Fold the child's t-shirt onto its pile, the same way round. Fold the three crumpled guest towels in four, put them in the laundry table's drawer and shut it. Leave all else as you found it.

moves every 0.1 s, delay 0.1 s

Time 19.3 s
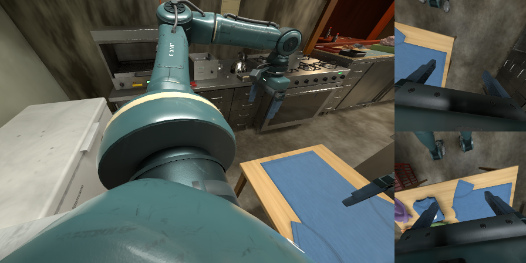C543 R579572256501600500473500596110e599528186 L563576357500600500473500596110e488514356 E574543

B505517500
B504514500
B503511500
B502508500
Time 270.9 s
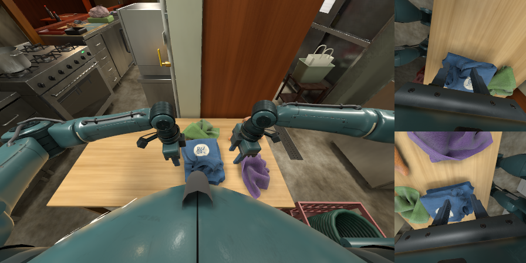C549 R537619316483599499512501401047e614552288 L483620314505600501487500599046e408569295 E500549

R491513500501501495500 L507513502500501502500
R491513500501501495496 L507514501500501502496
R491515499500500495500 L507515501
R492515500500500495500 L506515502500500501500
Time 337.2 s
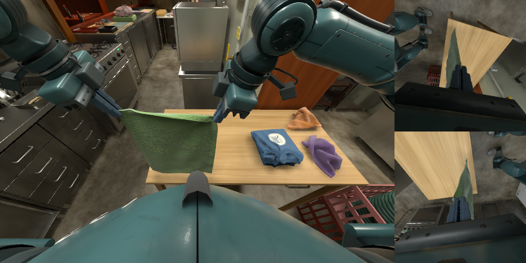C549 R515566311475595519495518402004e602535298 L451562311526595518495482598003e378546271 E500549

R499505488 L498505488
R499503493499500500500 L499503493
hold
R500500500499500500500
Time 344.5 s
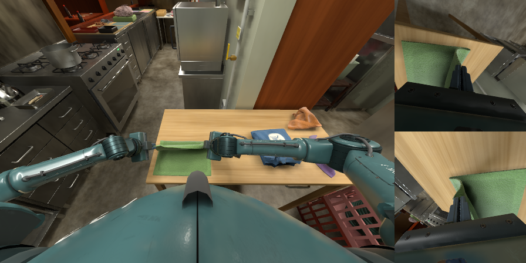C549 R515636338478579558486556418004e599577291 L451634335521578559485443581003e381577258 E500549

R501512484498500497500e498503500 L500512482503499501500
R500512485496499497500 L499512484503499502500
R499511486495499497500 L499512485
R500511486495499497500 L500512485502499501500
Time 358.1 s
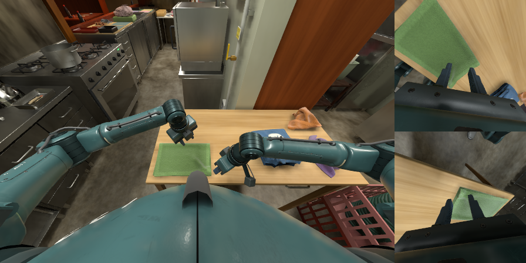C549 R526631309476596513417486447037e611571284 L494624340512597520580479556039e420577297 E500549

R502494504495513495500 L526500509496515504500
R501493504495513495500 L526499508497515504500
R501494503496513495500 L526499508497514504500
R502494503496512495500 L526500507497513504500
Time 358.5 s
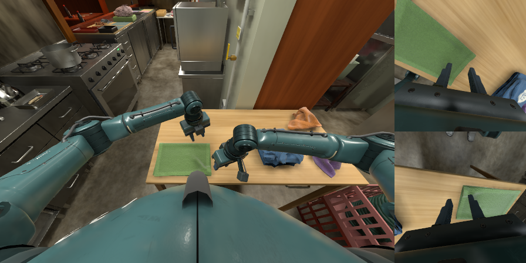C549 R526629311485598510407490466037e607570288 L506624344509599512592487537039e434574303 E500549

R502494504496511495500 L526500506497513504500
R501494504496511496503 L525500505497513504500
R501495503496511496500 L523500504497512503500
R502495503496510496500 L522500503497511503500
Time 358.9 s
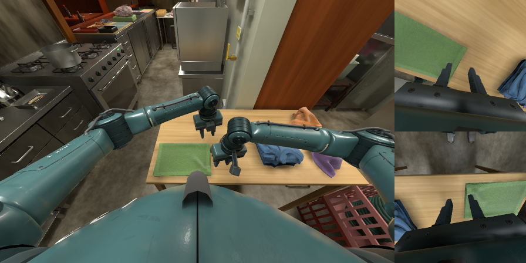C549 R527626312493600506402495483040e603570291 L517624346505600505598494519039e450570305 E500549

R501495502497509497500 L520499503498510503500
R501496502497508497500 L519500502498509503500
R501497502497508497500 L518500501498508502500
R501497502498507497500 L515500500498507502500
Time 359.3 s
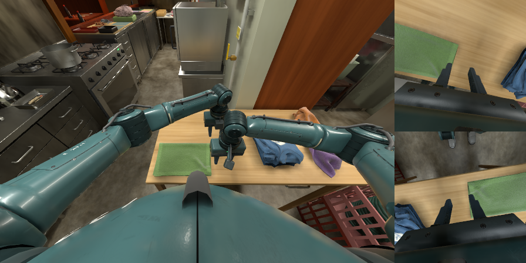C549 R527624313499600501400499496040e601570293 L525624347501600500600499505039e463566304 E500549

L508500500499504501500
R500499500
hold
hold
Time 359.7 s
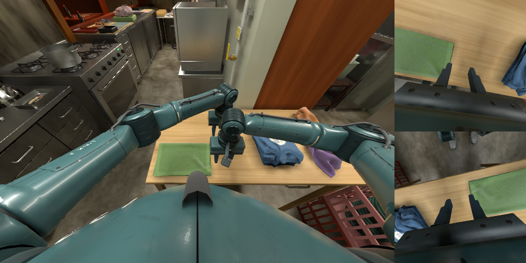C549 R528624313500600501400500499040e600569294 L527624347500600499600500501039e467565304 E500549

L501500500
B501505500
L500500500 B504513500
B506521501
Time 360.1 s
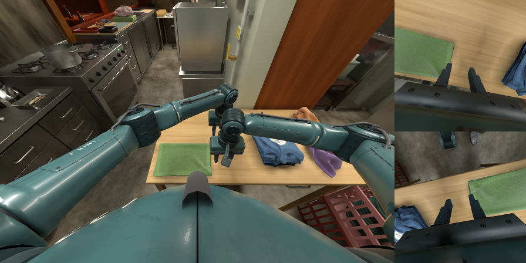C549 R527624314500600501400500499040e599569294 L527624347500600500600500501039e466565304 E500549

B507525501
B507526501
B507522500
B505516500
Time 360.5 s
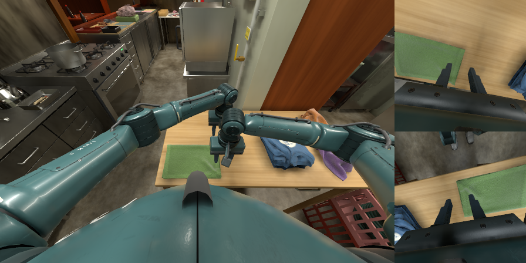C549 R528624313500600501400500499040e600569294 L528624347500600500600500501039e467565304 E500549

hold
hold
hold
hold
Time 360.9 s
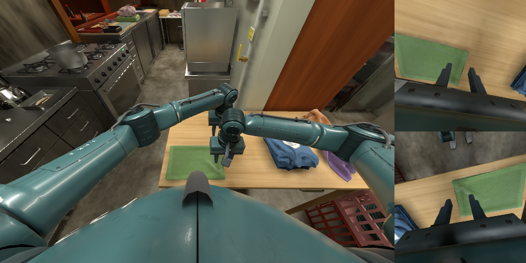C549 R527624314500600501400500499040e600569294 L527624347500600500600500501039e466565304 E500549

hold
hold
hold
hold
R500504500e500504500 L500504500e500504500
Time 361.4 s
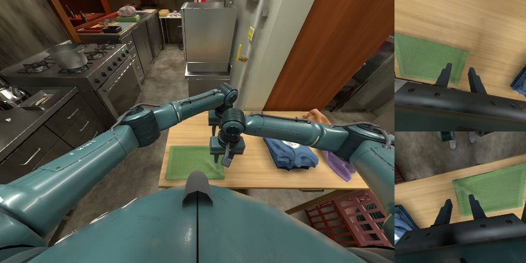C549 R528624313500600501400500499040e600569294 L527624347500600499600500501039e467565304 E500549

R500511500e500511500 L500512500e500512500
R500519500e500519500 L500519500e500519500
R500524500e500523499 L500524500e501522499
R500525500e500522499 L500525500e501522499
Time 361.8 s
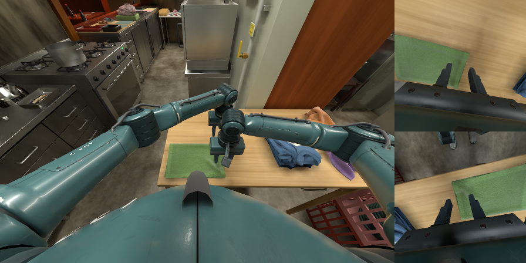C549 R528625313500600501400500499040e600570294 L527625347500600499600500501039e467566304 E500549

R500522500e500520500 L500522500e501520500
R500520501e500520500 L500520500e500520500
R500519501e500519500 L500518500e500519500
R500516500e500518500 L500516500e500518501
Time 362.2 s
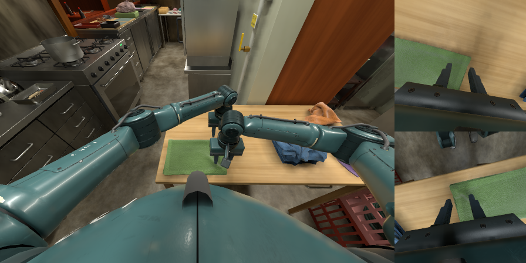C549 R528626314500600501400500499040e600570293 L527626347500600499600500501039e467566303 E500549

R500510500e501514501 L500510500e499514502
hold
L500500500
hold
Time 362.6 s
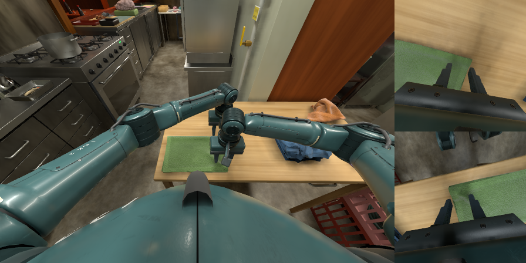C549 R528623314500600501400500499040e600569294 L527624347500600500600500501039e466565304 E500549

hold
hold
R500505499 L501505499
R500510498 L501510499
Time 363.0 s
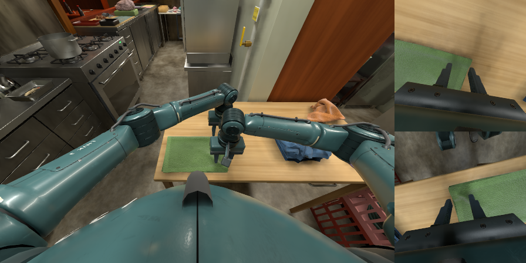C549 R528624313500600501400500499040e600570294 L527625347500600499600500501039e467566304 E500549

R500513497 L501513499
R500514497 L501513498501501500500
R500514498499501500500 L501512498
R501512498 L500510499
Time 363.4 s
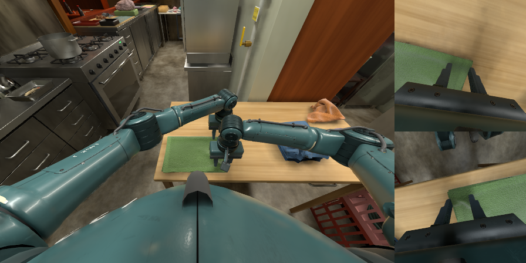C549 R528630312500600500400500500040e600573292 L528631347500600500600500500039e468568303 E500549

R501506499 L500506500
L500502500
hold
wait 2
R500502500 L500501500
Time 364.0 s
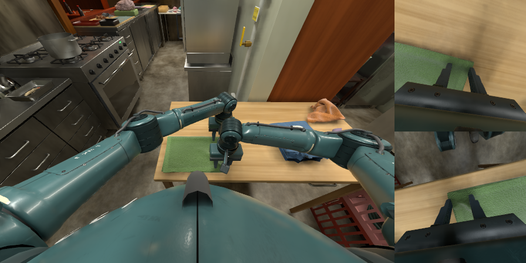C549 R528632312500600500400500500040e600573292 L528632346500600500600500500039e468569302 E500549

R500503500 L500503500
R500503500 L500504500
R499503500 L500503500
R499503500 L500503500
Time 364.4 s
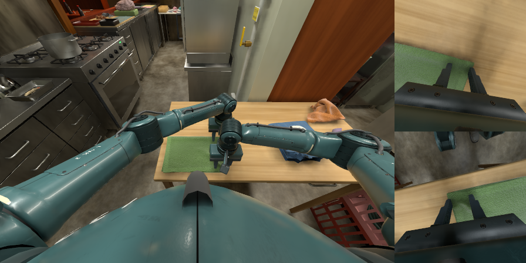C549 R528633312500600500400500500040e600574292 L528633346500600500600500500039e468570302 E500549

R500503500 L500503500
R500503500 L500504500
R500503500 L500504500
R500503500 L500503500
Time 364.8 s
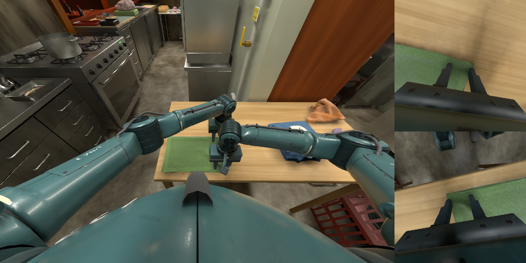C549 R528634312500600500400500500040e600574292 L528635346500600500600500500039e469570302 E500549

R500502500500500500496 L500503500500500500497
R499502500 L499504500
R499502500500500500494 L498503500499500500496
R499502500
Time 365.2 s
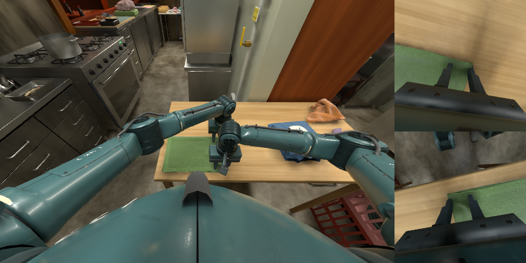C549 R527635312500600500400500500033e599575292 L528635347500600500600500500033e469570302 E500549

R498503500500500500496 L498503500500500500496
L497503500
R498502499500500500496 L497503500500500500496
R497502499 L496504500
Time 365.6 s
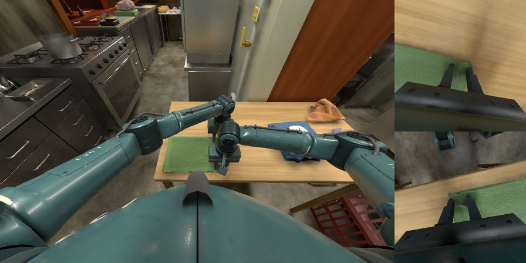C549 R527635312500600500400500500025e599575292 L527635347500600501600500500025e467571302 E500549

R498503500499500500496 L496504500499500500496
R498503500 L496503500
R498503500500500500496 L497503500500500501497
R498503499 L497504500
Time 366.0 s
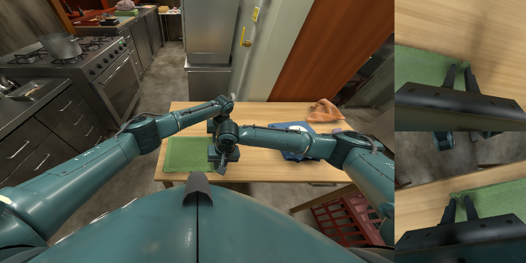C549 R526635313500600500400500500019e598575293 L526635347500600500600500500019e466571302 E500549

R498503498499500500495 L497504500500500500495
R497502499 L496503500
R498503499499500500494 L496503500499499500494
R498503499 L496504501
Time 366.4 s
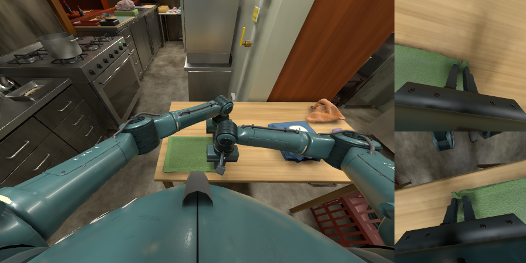C549 R525635312500600500400500500009e597575293 L525635347501600500600499500008e465571302 E500549

R498503499500500500496 L497504500500500501497
R498503499 L497503500
hold
R499502499
R499502499499499500497 L498504501500500500497
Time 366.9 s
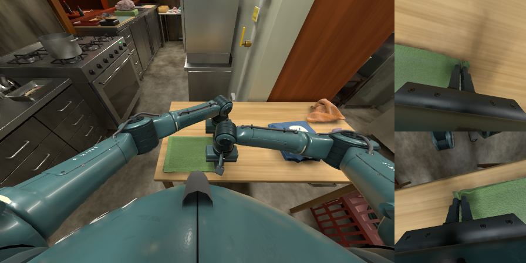C549 R524635313500600501400500500007e597575293 L525635346500600500600500500006e465571302 E500549

hold
hold
R499499499 L498500501499499501500
R499495499499500501500 L498495501
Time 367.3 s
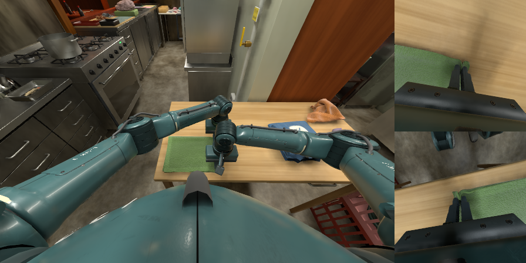C549 R524635312500600500400500499007e597575293 L525635346500600500600500500005e465571302 E500549

R498491499 L498491501
R498488500 L497489500
R497487500 L496488500
R496487500 L495487501
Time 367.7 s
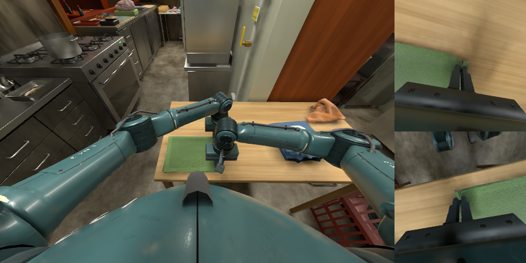C549 R524630312499600500400499499007e597574294 L524631346500600500600500501005e463570303 E500549

R494487500 L494486500
R492486500 L493485500
R490486500 L490486500
R489486500 L489486500
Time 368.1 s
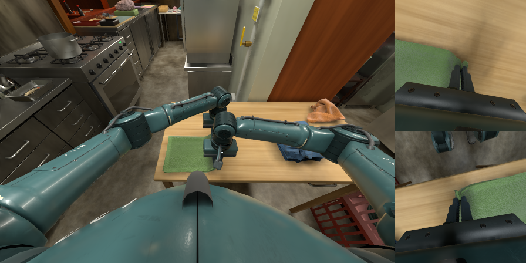C549 R521624312499600500400499499007e594572297 L521625346500600500600500501005e458568305 E500549

R487487500 L487486500
R485488500 L485487500
R484489500 L483488501
R482489500 L482489501
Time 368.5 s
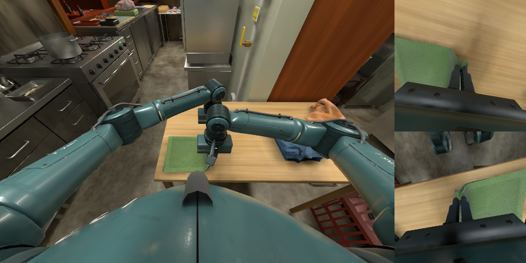C549 R514618312499600500400499499007e588571300 L515619346500600500600500501005e450567306 E500549

R481490500 L481491500
R479492500 L479493500
R478494500 L478494500
R478496501 L478495500
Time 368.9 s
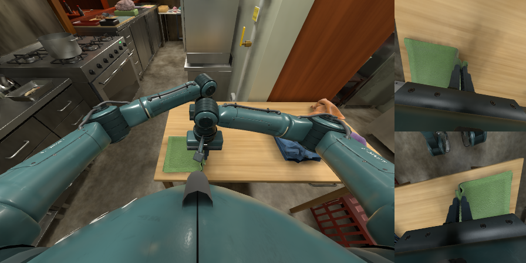C549 R506614312499600499400499499007e578570303 L506615346500600500600500501005e441566307 E500549

R478498500 L478498500
R478500500 L478500501
R478502500e479497505 L478502501
R478504500 L479504500
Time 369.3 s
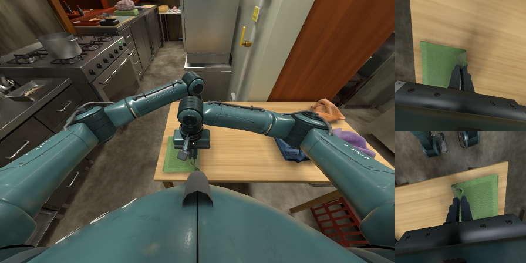C549 R496614312499600499400499499007e569569306 L496614347500600500600500501005e433567305 E500549

R480505500 L480505500
R482506500 L481506500e483499496
R483508500 L483508500
R484510500 L484509501
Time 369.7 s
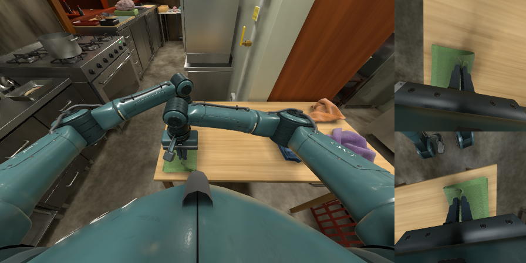C549 R487616312499600499400499499007e561570306 L487616346500600500600500501005e425567303 E500549

R486511499 L487510500
R488511499 L488510500
R491511500 L490511500
R492511500 L492511501
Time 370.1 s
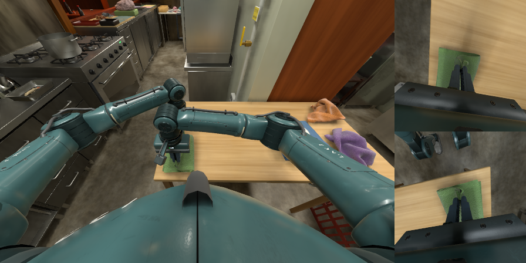C549 R481621312499600499400499499007e556572305 L481621347500600500600500501005e421569301 E500549

R494511500 L494511500
R495510500 L495511500
R496510500 L496510500
R497509500 L497509501
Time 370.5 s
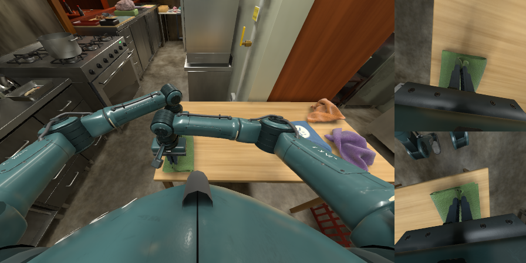C549 R478626312499600499400499499007e553574304 L479626347500600500600500501005e420571300 E500549

R499509500 L498508500
R499507499 L499507500
R500504499 L500505500
R500502500
